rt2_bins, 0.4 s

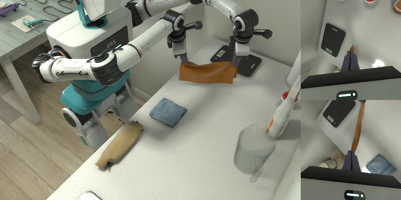R 373 205 1073, 2 37 -93, 61 -74 -28, 2. L 548 328 1074, -11 29 -95, 56 -77 -30, 3. Base. Camera 864 -595 1837, -44 51 -74, 77 64 -3

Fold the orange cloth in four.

0 119 141 125 137 140 90 255 139 110 125 139 141 87 243 128 128 128
